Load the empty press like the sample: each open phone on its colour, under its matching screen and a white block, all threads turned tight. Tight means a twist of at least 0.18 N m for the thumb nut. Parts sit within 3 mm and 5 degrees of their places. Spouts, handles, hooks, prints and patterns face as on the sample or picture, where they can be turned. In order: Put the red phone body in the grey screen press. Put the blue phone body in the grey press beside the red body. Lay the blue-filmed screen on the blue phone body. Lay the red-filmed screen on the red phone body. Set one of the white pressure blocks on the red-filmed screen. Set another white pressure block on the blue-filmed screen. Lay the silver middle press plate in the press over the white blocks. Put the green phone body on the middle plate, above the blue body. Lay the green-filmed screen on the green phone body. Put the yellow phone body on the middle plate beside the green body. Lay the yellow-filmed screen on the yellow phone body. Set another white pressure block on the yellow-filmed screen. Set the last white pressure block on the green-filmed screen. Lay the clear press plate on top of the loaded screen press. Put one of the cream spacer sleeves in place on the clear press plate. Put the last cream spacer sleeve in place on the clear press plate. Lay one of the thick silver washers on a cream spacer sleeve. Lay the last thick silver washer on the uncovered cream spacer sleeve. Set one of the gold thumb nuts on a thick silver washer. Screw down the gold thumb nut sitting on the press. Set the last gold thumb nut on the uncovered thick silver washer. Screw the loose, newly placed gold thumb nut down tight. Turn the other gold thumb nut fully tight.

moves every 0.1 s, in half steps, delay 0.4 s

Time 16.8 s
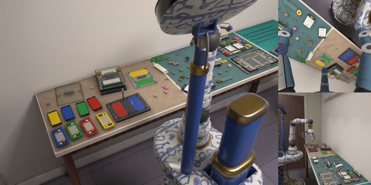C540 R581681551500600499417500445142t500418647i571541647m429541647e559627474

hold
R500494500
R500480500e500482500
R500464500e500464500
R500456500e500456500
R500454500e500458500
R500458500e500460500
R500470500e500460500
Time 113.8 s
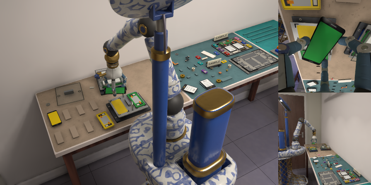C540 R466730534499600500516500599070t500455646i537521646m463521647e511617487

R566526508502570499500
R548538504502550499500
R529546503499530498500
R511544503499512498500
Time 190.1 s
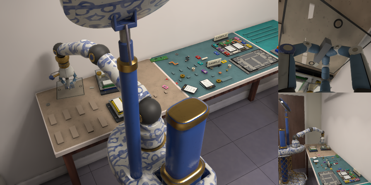C540 R396743562500600501484499599009t500481632i507507630m494507630e457652510

R620482454497554499500
R620488454497554499500
R621492456497554499500
R620494454498554496500
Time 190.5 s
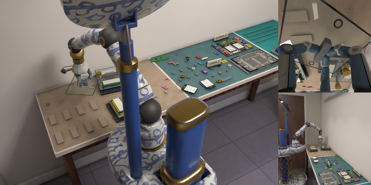C540 R421734552500600501522499598009t500481632i507507630m494507630e473631498

R620498454498554496500
R619502455497554499500
R610504460497548499500
R587506467499538498500
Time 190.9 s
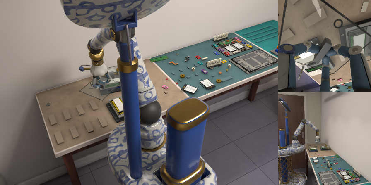C540 R448732542499600500559500581009t500481632i507507630m494507630e485620485

R557506479499526498500
R531504490499514498500
R512502496499506498500
hold
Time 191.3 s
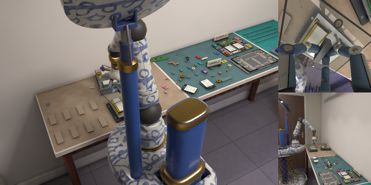C540 R472733532499600500585501553009t500481632i507507630m494507630e494616475

hold
hold
R501506502500500496500
R502516504501500493500
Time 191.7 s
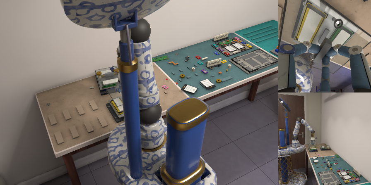C540 R478734530500600500589500545009t500481632i507507630m494507630e496615474

R502522504
R503524501
R502538499
R500550500
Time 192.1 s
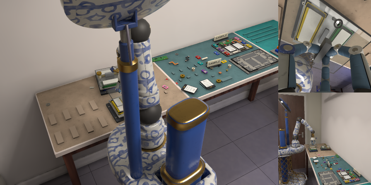C540 R478735530502600499589498545009t500481632i507507630m494507630e494616476

R500542500
R500524500
R502508499
R500500500
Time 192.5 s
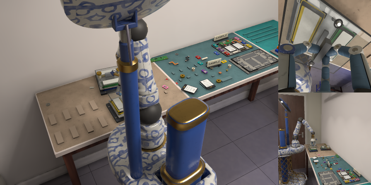C540 R478743531503600500589497545009t500481632i507507630m494507630e491618482

hold
hold
R500502500t500508496i494494494m506494495
Rt500503498i498498498m502498498
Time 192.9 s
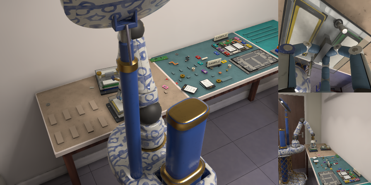C540 R478747531503600500589497545010t500481632i507507631m494507630e490619485

Rt500499500i501500500m499500500
Rt500498500i501501500m499501500
Rt500498500i501501500m498501500
Rt500497500i502501500m498501500
Rt500494500i507503500m493503500
Rt500493500i512505501m489505501
Rt500497501i511504502m489504502
Rt500501501
Rt500503500
Rm498500501
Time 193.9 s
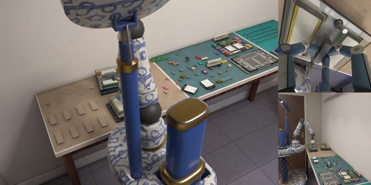C540 R478748531503600500589497545020t500475632i511509630m489509630e490619485

R500498500t500501500
R500490500
R502480499
R506466503
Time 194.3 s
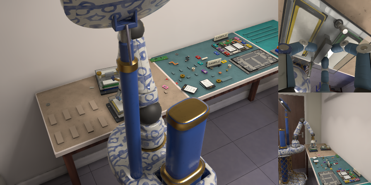C540 R478748531503600500589497545032t500475632i520512632m480512632e490619485

R519456510500504500500
R551460527500514500500
R580470544500522500500
R602482555500526500500
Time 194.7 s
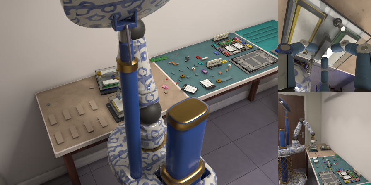C540 R479743531503600500589497545032t500475633i520512632m480512632e492618482

R611490559500530500500e529510537
R614496561501530502500
R616502560501530502500
R613508560500530500500
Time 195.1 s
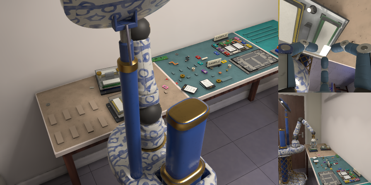C540 R495736539502600499595498531032t500475633i520512632m480512632e497617482

R610514557502530499500
R606522554502528499500
R591526547502524499500
R561528533502516499500
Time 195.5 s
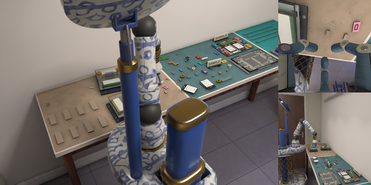C540 R519736553500600498600500508032t500475633i520512632m480512632e503622493

R533526519502508499500
R513516507
hold
hold
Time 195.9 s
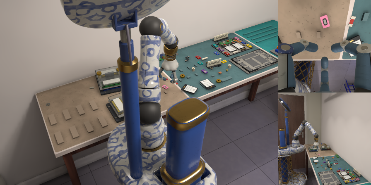C540 R539742563500600499600500490032t500475633i520512632m480512632e510630506

R498500501
hold
hold
B500499500
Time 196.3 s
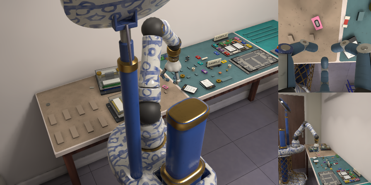C540 R541744564500600499599500489032t500475633i520512632m480512632e511631507

B499495500
B499490500
B499484500
B498480500
B497475500
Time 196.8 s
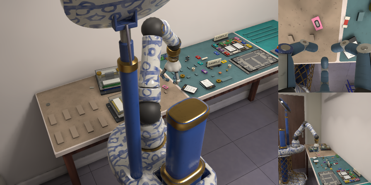C540 R541744564500600499599500489032t500475633i520512632m480512632e512631508

B497470500
B497466500
B496463499
B496459499
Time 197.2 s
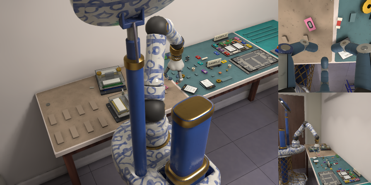C540 R547744568500600499599500489032t500475633i520512632m480512632e520631512

B496456500
B495453500
B495452500
B495451500
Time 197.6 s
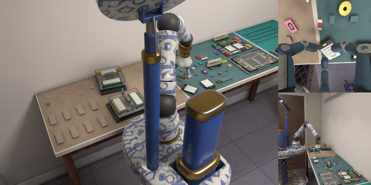C540 R561744575500600499599500489032t500475633i520512632m480512632e534631520

B495448500
B495448500
B495449499
B495449499
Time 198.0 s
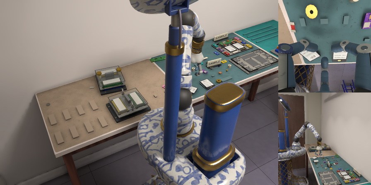C540 R580744585500600499599500489032t500475633i520512632m480512632e553631530

B495450500
B495452500
B495454500
B496458500
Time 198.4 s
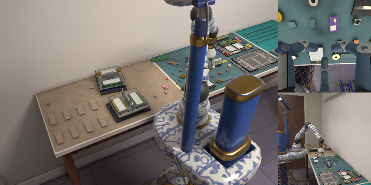C540 R600744596500600499599500489032t500475633i520512632m480512632e574631542

B496460500
B496464500
B497468500
B498472499
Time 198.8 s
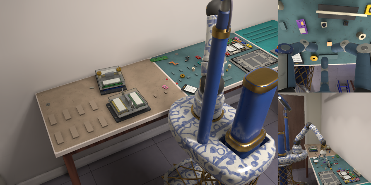C540 R619744606500600499599500489032t500475633i520512632m480512632e592631551

B498476499
B498481500
B498486500
B499492500
